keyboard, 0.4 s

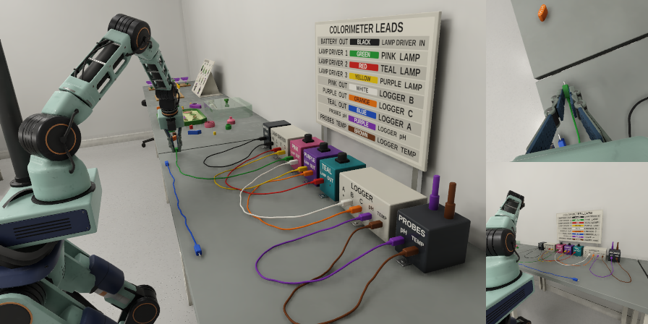R -316 446 1511, -7 91 42, 99 0 16, 13. Base. Camera 1266, -2 33 94, 100 7 0

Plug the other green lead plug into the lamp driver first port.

> d39 r32 s11 e9 l1 x12
